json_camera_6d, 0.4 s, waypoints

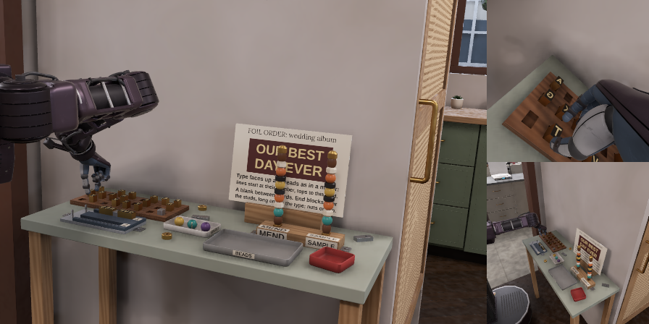R -407 72 1525, -5 98 21, 39 -18 90, 14, tips 13 21 105, 13 58 106, 6 37 62, -9 34 55, -19 34 49. Base. Camera 462, 5 -98 -21
{"arm": {"position": [-0.407, 0.072, 1.525], "rotation": [-0.918, -0.125, 0.376, 0.394, -0.176, 0.902], "gripper": 0.014, "thumb": [0.013, 0.021, 0.105], "index": [0.013, 0.058, 0.106], "middle": [0.006, 0.037, 0.062], "ring": [-0.009, 0.034, 0.055], "little": [-0.019, 0.034, 0.049]}, "base": [0.000, 0.000, 0.000]}

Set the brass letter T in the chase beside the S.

{"arm": {"position": [-0.408, 0.091, 1.530], "rotation": [-0.914, -0.127, 0.384, 0.402, -0.175, 0.899], "gripper": 0.013, "thumb": [0.012, 0.021, 0.105], "index": [0.013, 0.057, 0.106], "middle": [0.005, 0.037, 0.062], "ring": [-0.009, 0.034, 0.055], "little": [-0.018, 0.034, 0.048]}, "base": [0.000, 0.000, 0.000]}
